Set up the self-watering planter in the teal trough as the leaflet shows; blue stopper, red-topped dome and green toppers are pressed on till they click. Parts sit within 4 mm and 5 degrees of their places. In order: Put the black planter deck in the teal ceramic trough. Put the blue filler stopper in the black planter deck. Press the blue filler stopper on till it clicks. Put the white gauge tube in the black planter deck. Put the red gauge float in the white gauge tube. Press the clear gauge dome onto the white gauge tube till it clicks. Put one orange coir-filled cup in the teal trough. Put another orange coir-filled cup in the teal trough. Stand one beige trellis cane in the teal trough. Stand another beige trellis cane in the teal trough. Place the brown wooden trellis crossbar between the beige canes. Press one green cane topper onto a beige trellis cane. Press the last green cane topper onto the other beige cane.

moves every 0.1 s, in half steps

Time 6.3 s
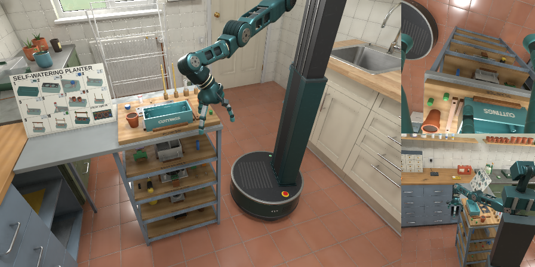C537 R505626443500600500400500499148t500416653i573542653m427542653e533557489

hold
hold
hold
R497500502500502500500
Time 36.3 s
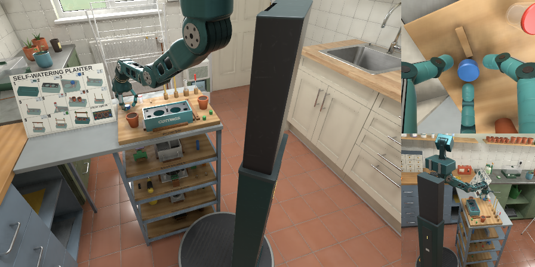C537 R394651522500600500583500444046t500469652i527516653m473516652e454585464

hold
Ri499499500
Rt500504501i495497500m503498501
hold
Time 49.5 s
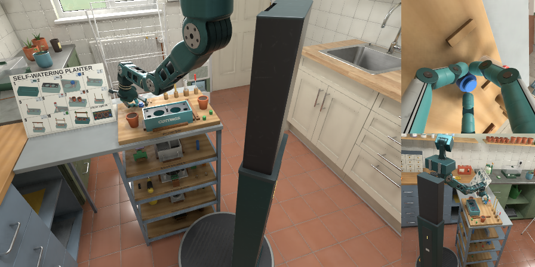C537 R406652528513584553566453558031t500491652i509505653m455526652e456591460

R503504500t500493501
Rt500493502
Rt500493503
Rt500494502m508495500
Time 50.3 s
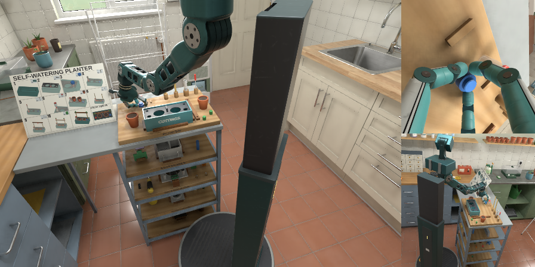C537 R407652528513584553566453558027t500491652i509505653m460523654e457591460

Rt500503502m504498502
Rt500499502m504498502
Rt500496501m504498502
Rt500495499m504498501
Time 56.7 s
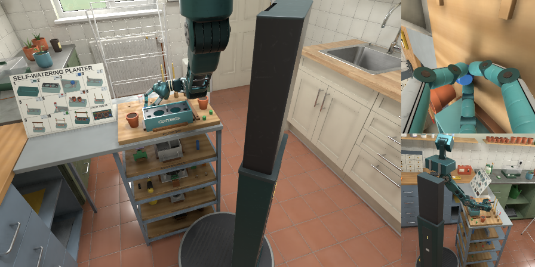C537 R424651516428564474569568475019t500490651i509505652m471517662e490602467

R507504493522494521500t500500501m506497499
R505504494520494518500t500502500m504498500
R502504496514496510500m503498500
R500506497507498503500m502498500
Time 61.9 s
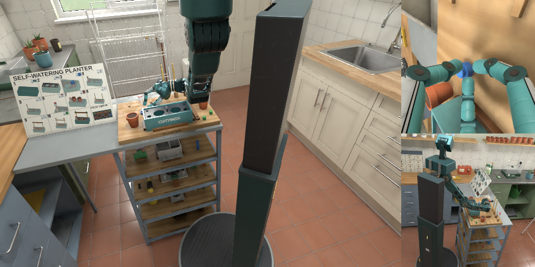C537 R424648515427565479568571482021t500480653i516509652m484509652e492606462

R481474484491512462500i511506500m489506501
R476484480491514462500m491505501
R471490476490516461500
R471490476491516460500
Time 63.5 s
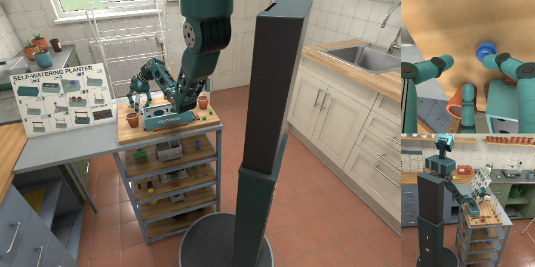C537 R414645505474595483588515455046t500469653i527515652m473516652e478608452

R498504501
R500508503
R502506503
R505504504
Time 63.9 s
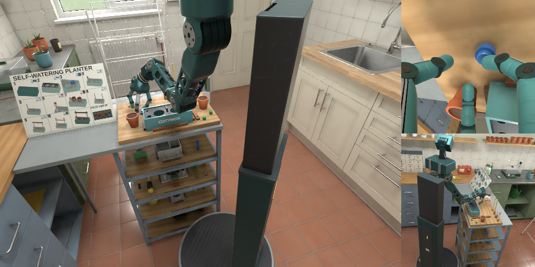C537 R414645505474595483588516455045t500469653i525515651m473516652e478608453

R509502506i502501501
R513502508i503502502
R514502510
R515502511i504502502
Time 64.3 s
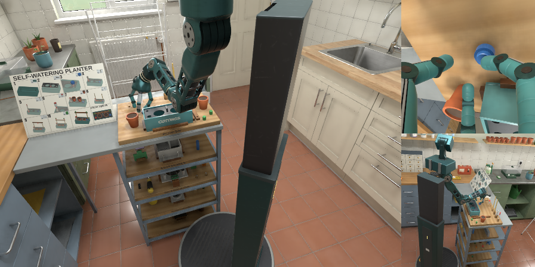C537 R416645507474595483588516455044t500469653i524514652m473516652e479608453

R517504510i505503502
R517508510i506503502
R514510510
R513510508i508504502
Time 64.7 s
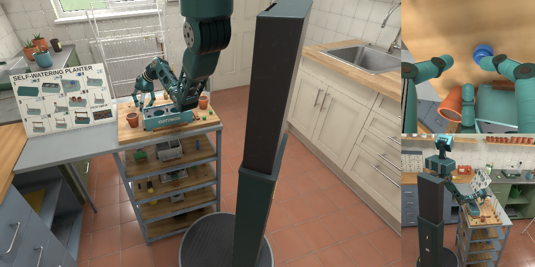C537 R419646509474595483588516455043t500469653i523513651m473516652e480608454

R513512508i509505503
R512510506i511506503
R512502506i512507504
R512494506499500498500i514508504
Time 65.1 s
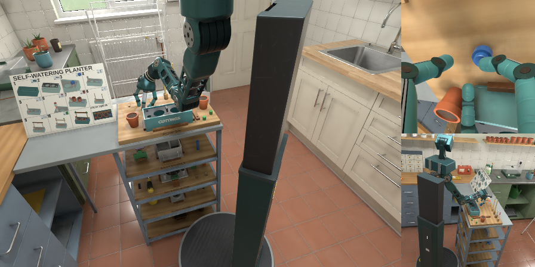C537 R421646510474595483588516455043t500469653i523513651m473516652e481608455

R508494504i514508504
hold
hold
hold
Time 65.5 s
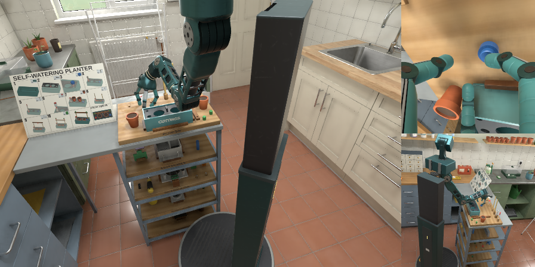C537 R422645511475595483588515455048t500469653i530517653m473516652e481607455

Ri506504502
hold
Rt500503500i502501501m502499500
R501500502t500506500i496498500m504498500
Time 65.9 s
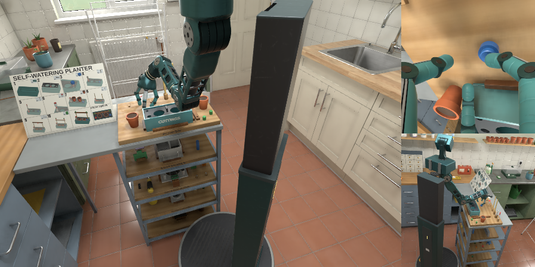C537 R422645511475595483588515455047t500469653i530517653m473515652e481607455

R501496502497498500500i495497500
R507494507497498502500i494497499m504498500
R518494515496496505500i494497499
R524500517496496508500t500504499i495497498m504498499
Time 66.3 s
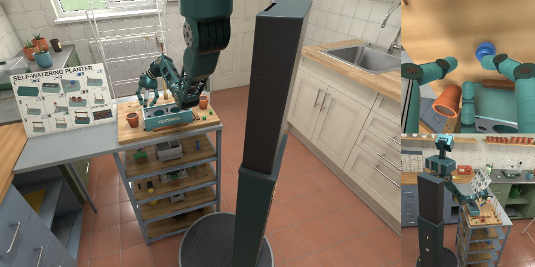C537 R424644512474595481589516456036t500475653i524514653m477513652e482607457

R524508517496496508500t500501500i499499500m501499500
R518518512i499499500
R510524508498498504500
R504526502t500499500
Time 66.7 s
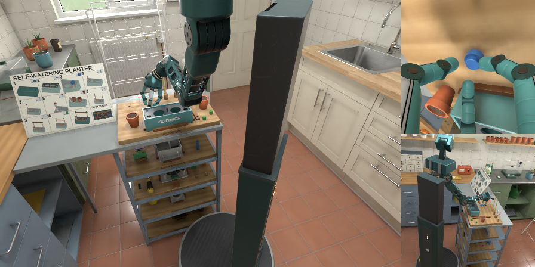C537 R427647515470593478589518458033t500476653i522513652m479512652e484606459

R501522502
R500516500
R500512500
R500508500
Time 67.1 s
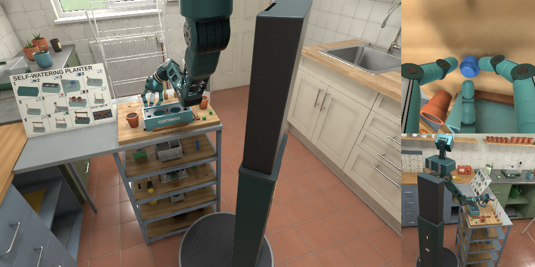C537 R428650515470593478589519458033t500475653i521512652m479512652e484606459

hold
hold
hold
hold
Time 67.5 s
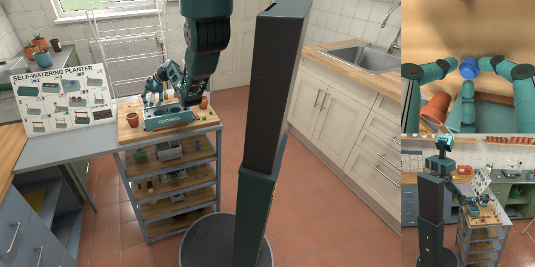C537 R428651515470593478589519458033t500475653i521512652m479512652e484606459

R503500500t500504500i498499501m503498500
R506498501t500505500i497498500m504498500
Rt500505500i496498500m504498500
Rt500505500i496497500m504498500
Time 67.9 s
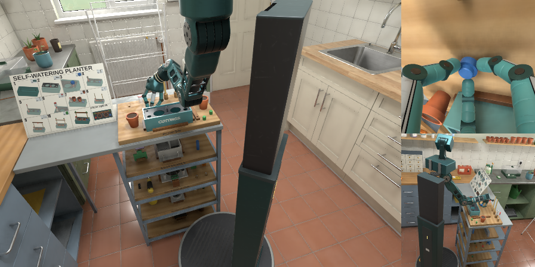C537 R428651515470593478589519458025t500480653i519511652m482511652e485606459

Rt500505500i496498500m504498500
Rt500501500i499500500m501500500
Rt500504497i495497497m506497497
Rt500508495i489494494m511494494
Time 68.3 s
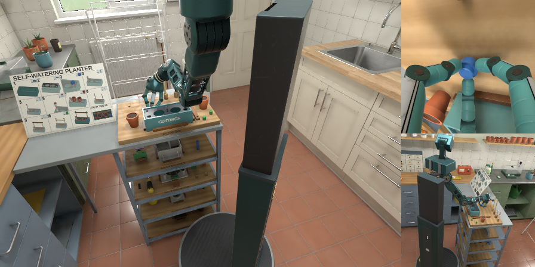C537 R428651515470593478589519458022t500481653i517510653m483510653e485606459

R500496500t500512494i486492492m514492492
R500490500503500498500t500511495
R498484501511498488500t500507498i491495496m509495496
R496484501519496475500
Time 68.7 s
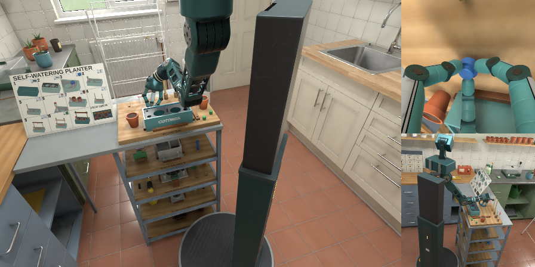C537 R429649515473594480589517459020t500482652i516509652m484509652e484606458

R492486506529494458500t500507497
R489490508539492448500
R488494511546490441500
R490498510551490440500t500509496i489494494m511494494
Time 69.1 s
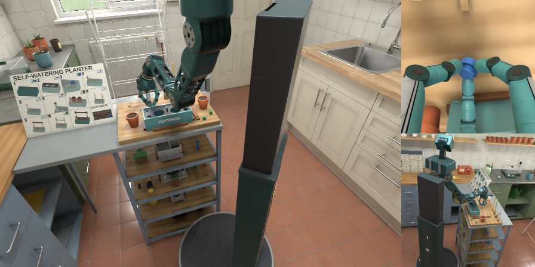C537 R428647518506600505594496465020t500482652i516509652m484509652e475606455

R491500511552490439500i488493494m512493494
R492504510554490441500t500510495i487493493m513493493
R492508510551490444500
R494512509549490448500
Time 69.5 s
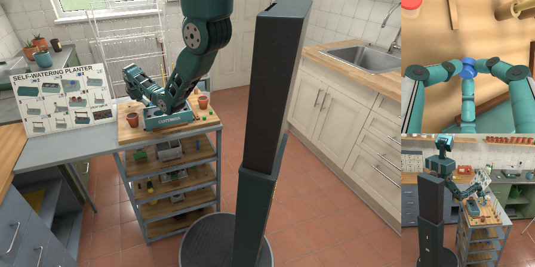C537 R427647521543581541589470465020t500483652i516509652m484509652e466606447

R496514508544492455500
R498514504537494462500
R498512501528496473500t500508497i490494495m511494495
R498510501519498482500t500507497i491495495m509495495
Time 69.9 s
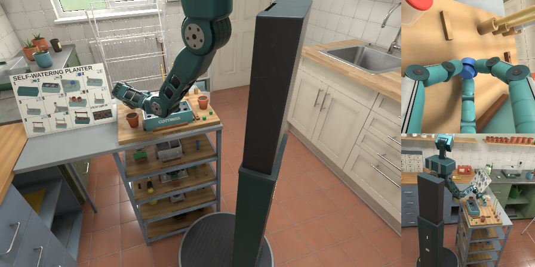C537 R427649522559553561581457459020t500483652i516509652m484509652e461605442

R500508500i492495496m509495496
R500508500t500507497
hold
hold
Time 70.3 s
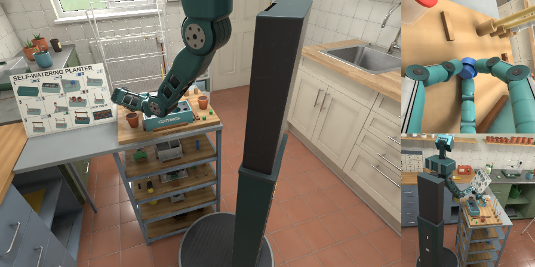C537 R427651523561548563579456458020t500482652i516509652m484509652e460604442

hold
hold
hold
Rt500503499i496498498m504497498
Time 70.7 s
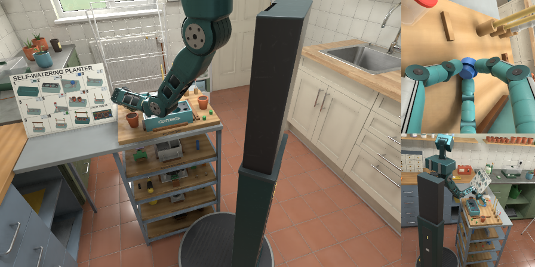C537 R427650523561548563579456458020t500482652i516509652m484509652e460605442

R499498498t500499500i499500500m501500500
Ri501500500m499500500
R500496500t500499500i501501500m499501500
R503494500491500509500t500498500i502501500m498501500
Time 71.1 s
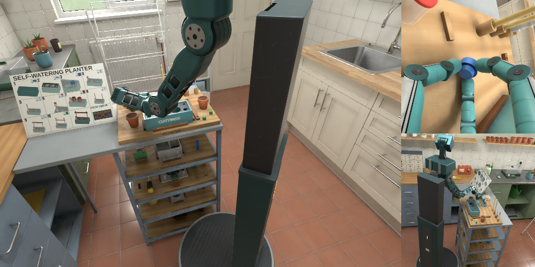C537 R427650522561549563579456458024t500481652i518510652m482510652e460605442

R503492500479500519500t500497500i502501500m498501500
R503494500465500534500t500491500i508504500m492504500
R502494503453500545500t500491500
R505492507446500552500
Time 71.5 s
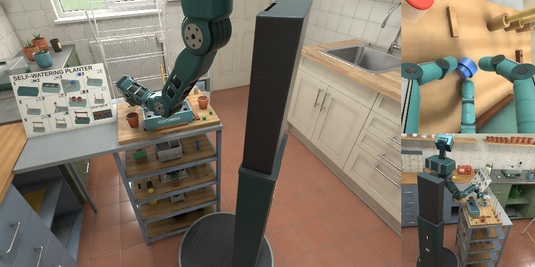C537 R427650522548573549588465466037t500473652i523513652m477513652e465606445

R507492510443500555500m497502500
R507494510445500553500
R507494510448500551500
R507498507455502544500
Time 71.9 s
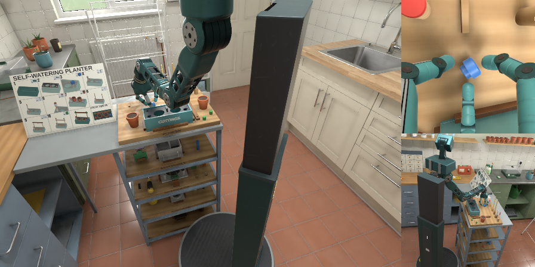C537 R427649523515597516596489476043t500470652i526515652m474515652e472604456

R505498504467502533500i501500500
R503500500481500518500
hold
hold
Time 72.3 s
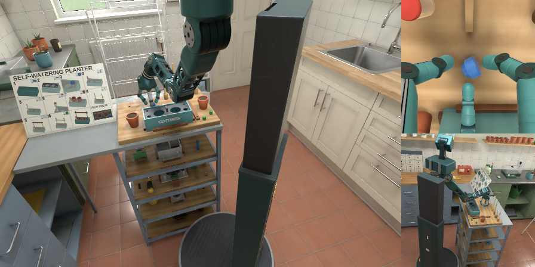C537 R427649523500600500597500477044t500470652i526515652m474515652e476601461

hold
hold
hold
hold
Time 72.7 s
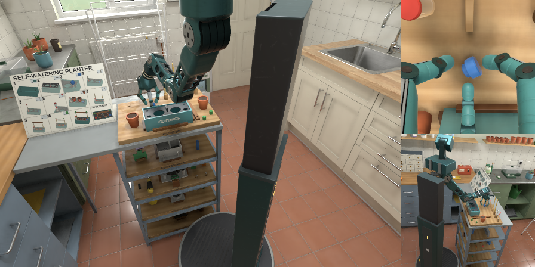C537 R427649523501600500597500477044t500470652i526515652m474515652e476602461

R499500496
R499500491498500501500
R496500488
R494498492
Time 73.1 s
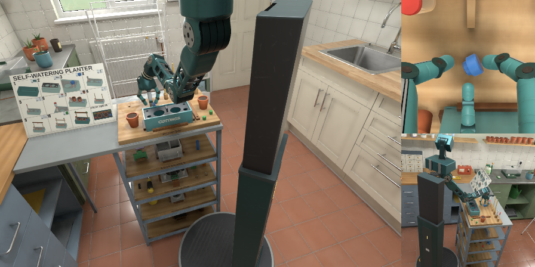C537 R427649521500600500597500477044t500470652i526515652m474515652e476602461

R491496491
R490492492
R488492489
R488492489
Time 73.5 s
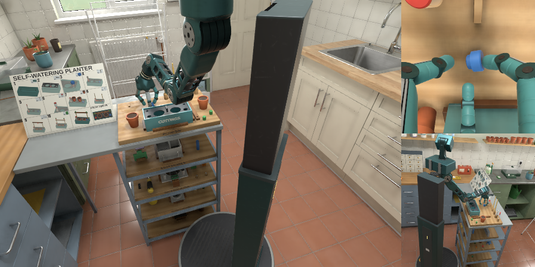C537 R425648520500600500597500477044t500470652i526515652m474515652e475602460

R488494486
R488494486
R488496486
R486496488
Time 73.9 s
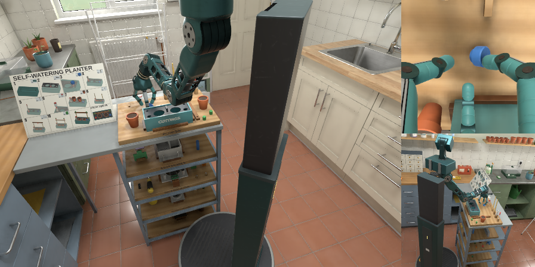C537 R423647517500600500597500477044t500470652i526515652m474515652e474603458

R485498486
R485498486
R488500486
R490500490
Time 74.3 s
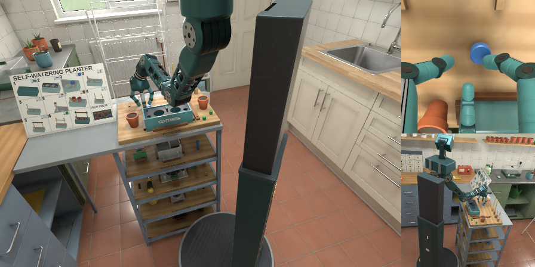C537 R420646514500600500597500477044t500470652i526515652m474515652e473603457

R500500500
R512498514
R523498523
R526500526
